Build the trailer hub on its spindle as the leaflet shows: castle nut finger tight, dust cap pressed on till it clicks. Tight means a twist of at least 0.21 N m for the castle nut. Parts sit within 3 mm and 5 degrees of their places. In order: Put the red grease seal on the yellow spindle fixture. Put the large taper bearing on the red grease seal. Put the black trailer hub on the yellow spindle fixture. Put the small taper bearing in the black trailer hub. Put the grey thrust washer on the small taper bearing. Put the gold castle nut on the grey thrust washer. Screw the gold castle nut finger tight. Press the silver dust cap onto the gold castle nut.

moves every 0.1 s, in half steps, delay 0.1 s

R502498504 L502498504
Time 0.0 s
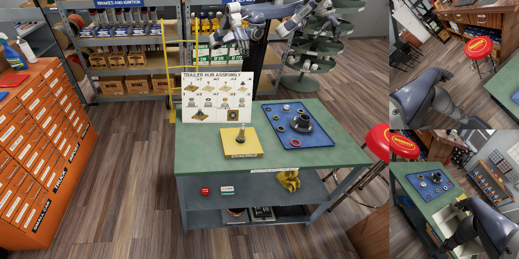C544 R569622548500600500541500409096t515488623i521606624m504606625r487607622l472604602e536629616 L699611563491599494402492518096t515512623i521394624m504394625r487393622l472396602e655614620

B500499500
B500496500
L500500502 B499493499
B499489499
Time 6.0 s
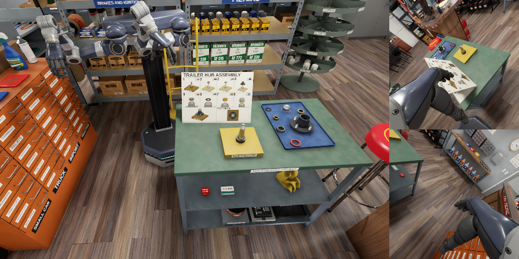C544 R326622495500600500531500405096t515488623i521606624m504606625r487607622l472604602e301629566 L457611496491599495405492529096t515512623i521394624m504394625r487393622l472396602e420614557

B502496504
B504491508
L502500500 B505486512
B507482515
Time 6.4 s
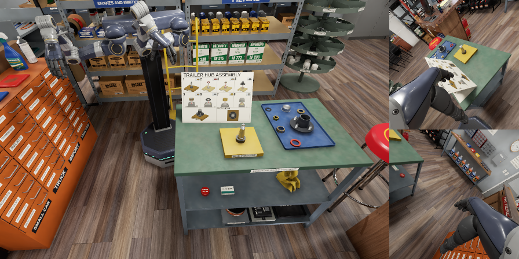C544 R327622491500600500533500405096t515488623i521606624m504606625r487607622l472604602e299629561 L457611494491599495404492527096t515512623i521394624m504394625r487393622l472396602e418614554

B509478519
B511474523
B512470526
B514466529
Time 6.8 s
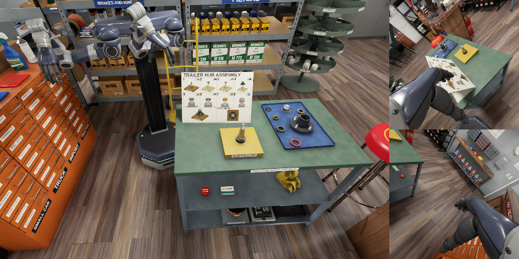C544 R325622479500600500538500408096t515488623i521606624m504606625r487607622l472604602e295629550 L455611490491599494403492521096t515512623i521394624m504394625r487393622l472396602e414614549

B515463533
B517460536
B518456539
B520453541
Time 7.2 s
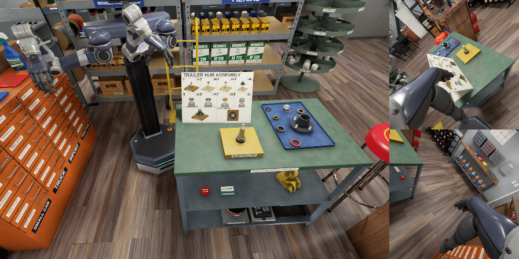C544 R326622457500600500548500412096t515488623i521606624m504606625r487607622l472604602e289629526 L454611482492599494401492511096t515512623i521394624m504394625r487393622l472396602e407614537

B521451543
B522449545
B523447548
B524445549
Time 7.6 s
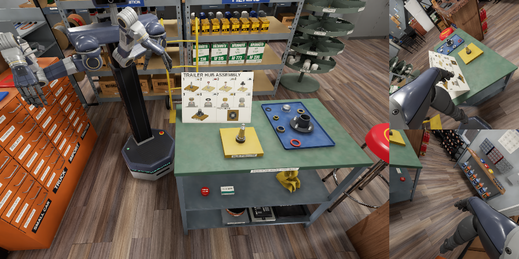C544 R330622429500600500559500419096t515488623i521606624m504606625r487607622l472604602e284629493 L453611472493599493400492497096t515512623i521394624m504394625r487393622l472396602e400614520

B525444550
B525443551
B525441552
B526441553
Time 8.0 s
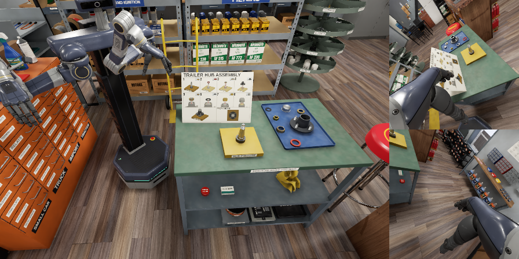C544 R339622398500600500571500430096t515488623i521606624m504606625r487607622l472604602e284629455 L455611460494599492402492481096t515512623i521394624m504394625r487393622l472396602e394614499

B526441553
R502498504 B526441552
B526441552
B525442552
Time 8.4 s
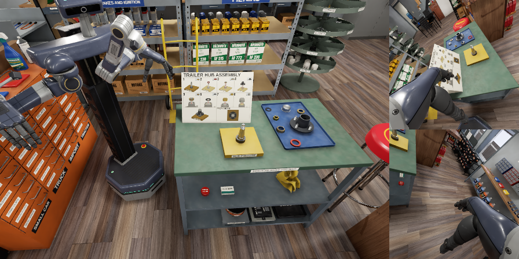C544 R354622368500600500582500443096t515488623i521606624m504606625r487607622l472604602e290629415 L458611448495599491406493466096t515512623i521394624m504394625r487393622l472396602e392614477

B524443551
B524445549
B523447547
B522448546
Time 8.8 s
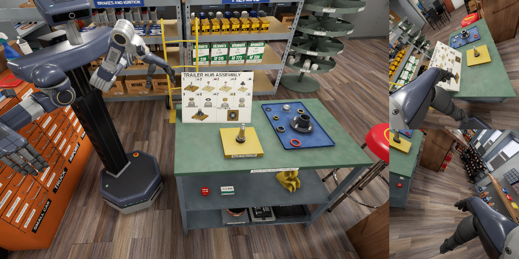C544 R373622343500600500590500456096t515488623i521606624m504606625r487607622l472604602e302629378 L463611437497599490413493451096t515512623i521394624m504394625r487393622l472396602e393614455

B521450544
B520453542
B519456539
B518459536
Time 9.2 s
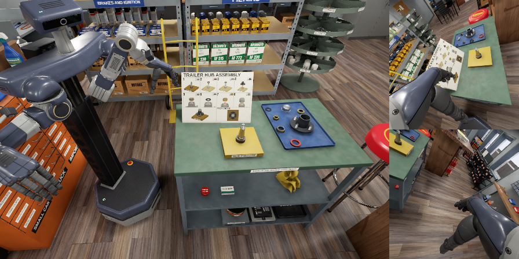C544 R392622323500600500595500469096t515488623i521606624m504606625r487607622l472604602e318629347 L468611428498599490420493440096t515512623i521394624m504394625r487393622l472396602e396614437

B516462533
B514466531
B512469527
B511473523
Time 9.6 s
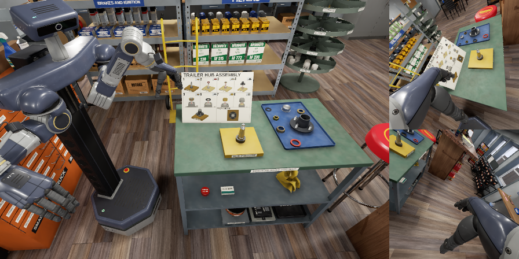C544 R410622308500600500598500479096t515488623i521606624m504606625r487607622l472604602e335629322 L474611422499599490427492432096t515512623i521394624m504394625r487393622l472396602e402614420

B509477520
B508482517
B506486513
B504490509
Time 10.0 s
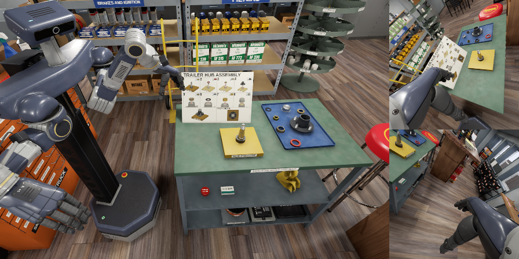C544 R418622303500600500599500484096t515488623i521606624m504606625r487607622l472604602e342629313 L476611419500599490431493428096t515512623i521394624m504394625r487393622l472396602e405614415

B502494505
hold
hold
hold
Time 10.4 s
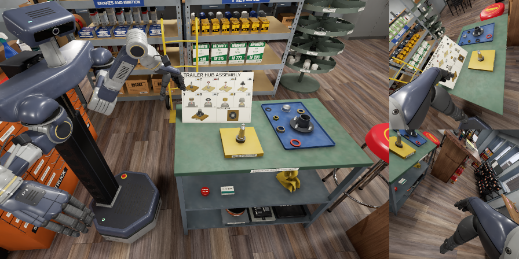C544 R420622301500600500599500485096t515488623i521606624m504606625r487607622l472604602e345629310 L477611419500599490432493427096t515512623i521394624m504394625r487393622l472396602e406614413

hold
hold
hold
hold
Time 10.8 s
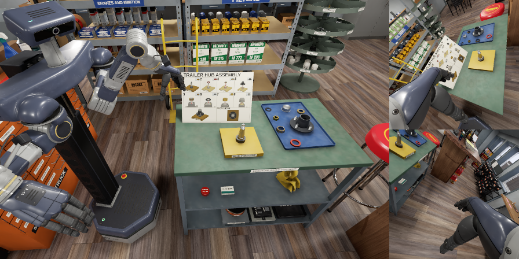C544 R420622302500600500599500485096t515488623i521606624m504606625r487607622l472604602e345629310 L477611419500599490432492427096t515512623i521394624m504394625r487393622l472396602e406614413

hold
hold
B500499501
B500497503
B500494506
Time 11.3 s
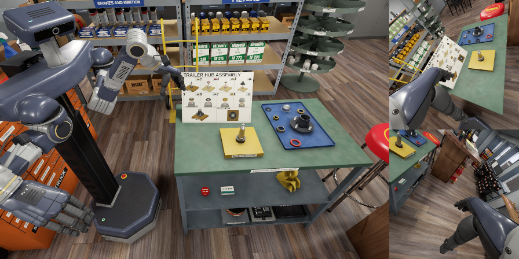C544 R420622302500600500599500486096t515488623i521606624m504606625r487607622l472604602e345629310 L477611419500599490432492427096t515512623i521394624m504394625r487393622l472396602e406614413

B500491509
B501488512
B501486515
B501483517
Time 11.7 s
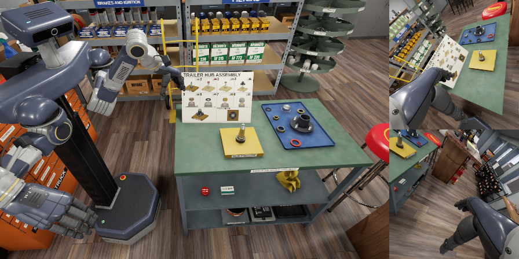C544 R423622300500600500599500488096t515488623i521606624m504606625r487607622l472604602e348629306 L477611419500599490434492425096t515512623i521394624m504394625r487393622l472396602e406614410

B501481520
B501478523
B501475525
B501473528
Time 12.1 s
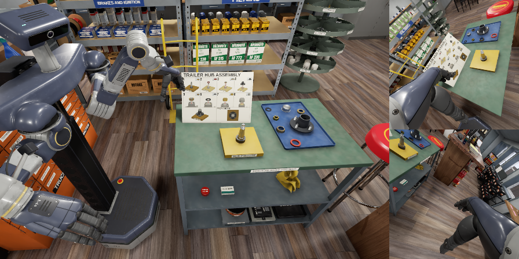C544 R431622296500600500600500494096t515488623i521606624m504606625r487607622l472604602e355629297 L477611418501599490439492421096t515512623i521394624m504394625r487393622l472396602e407614405

B502471530
B502468533
B502466535
B503464538
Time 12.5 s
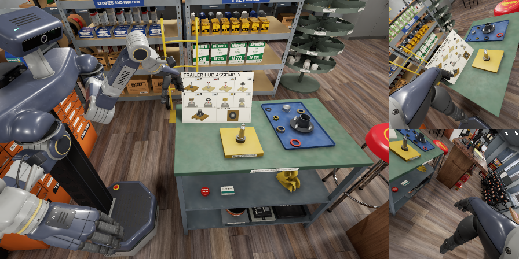C544 R443622290500600500600500504096t515488623i521606624m504606625r487607622l472604602e367629285 L477611416502599490446492416096t515512623i521394624m504394625r487393622l472396602e408614397

B503462540
B503460542
B503458543
B503455546
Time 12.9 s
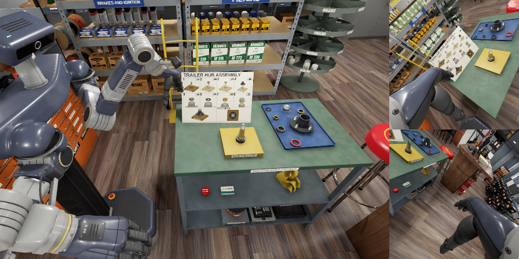C544 R459622285500600500599500516096t515488623i521606624m504606625r487607622l472604602e385629270 L478611414503599490457492410096t515512623i521394624m504394625r487393622l472396602e412614386

B503453548
B504452550
B504451551
B504449553
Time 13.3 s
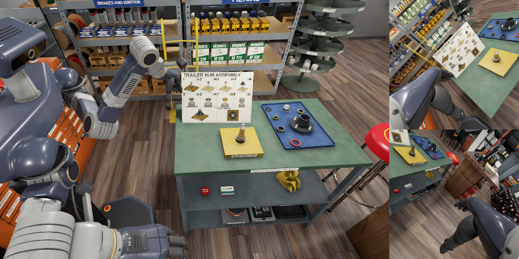C544 R482622280500600500595500532096t515488623i521606624m504606625r487607622l472604602e415629252 L479611411505599491473493404096t515512623i521394624m504394625r487393622l472396602e420614371

B504447555
B505446556
B505445557
B505444558
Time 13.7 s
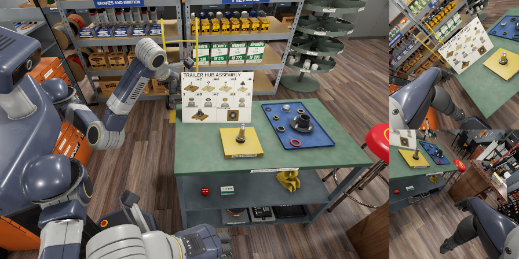C544 R503622280500600500589500546096t515488623i521606624m504606625r487607622l472604602e438629243 L480611409506599492488492401096t515512623i521394624m504394625r487393622l472396602e427614362

B505443560
B505441561
B505440561
B505440562
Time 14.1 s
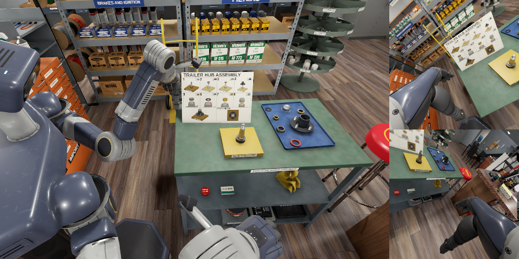C544 R529622284500600500579500562096t515488623i521606624m504606625r487607622l472604602e471629236 L483611406508599493506492400096t515512623i521394624m504394625r487393622l472396602e439614350

B505440563
B506439563
B506439563
B506439564
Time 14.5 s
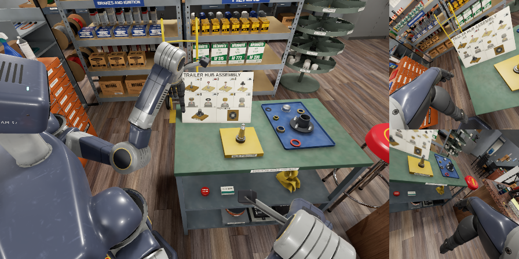C544 R555622293500600500565500576096t515488623i521606624m504606625r487607622l472604602e508629235 L485611404509599495525492404096t515512623i521394624m504394625r487393622l472396602e453614341

B506438565
B505438564
B505438564
B506439564
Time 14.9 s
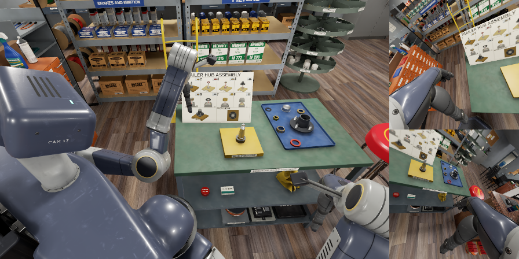C544 R579622308500600500548500587096t515488623i521606624m504606625r487607622l472604602e544629241 L489611403510599496544492411096t515512623i521394624m504394625r487393622l472396602e470614334

B506439563
B505439563
B505440563
B505441562
